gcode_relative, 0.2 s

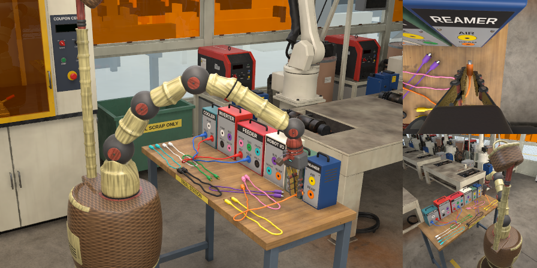R 617 -437 94, 16 1 -99, 7 -100 0, 15. Base. Camera -619 -1742 958, 49 81 -34, 86 -51 1

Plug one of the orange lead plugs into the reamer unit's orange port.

G91 G1 X16.2 Y1.6 Z-13.5 A0.0 B0.0 C0.0 S0.0
